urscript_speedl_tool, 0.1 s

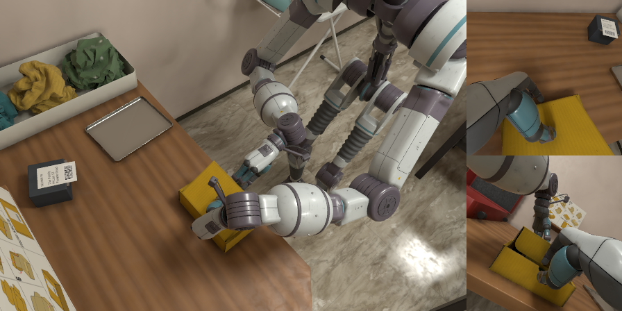R 124 1030 599, -45 81 -38, -61 -59 -53, 8, tips 22 37 153, 23 77 155, 8 55 93. L 24 1018 499, 5 71 70, 62 -57 54, 46, tips 22 -12 153, 22 -103 154, 9 -54 93. Base. Camera 1895, 8 82 57, 100 -10 0

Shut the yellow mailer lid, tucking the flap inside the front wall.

speedl(in_tool([0.003, -0.015, -0.014, -0.19, -0.01, 0.00]), a=5) # right
rq_move(233) # right
set_thumb([0.000, 0.000, 0.000]) # right
set_index([-0.002, 0.011, 0.003]) # right
set_middle([0.000, 0.000, 0.000]) # right
speedl(in_tool([-0.006, 0.002, 0.018, 0.31, 0.09, 0.22]), a=5) # left
rq_move(160) # left
set_thumb([-0.013, -0.001, 0.002]) # left
set_index([0.000, 0.000, 0.000]) # left
set_middle([0.000, 0.000, 0.000]) # left
set_base([0.000, 0.000, 0.00])
